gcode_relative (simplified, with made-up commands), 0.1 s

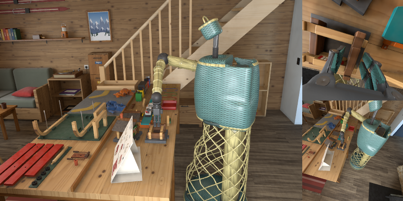R 468 175 100, 1 0 -100, 33 -94 1, 52. Base. Camera -394 1870 951, 45 -83 -32, -89 -46 -4

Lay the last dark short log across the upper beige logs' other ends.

G91 G1 X0.1 Y-0.1 Z3.9
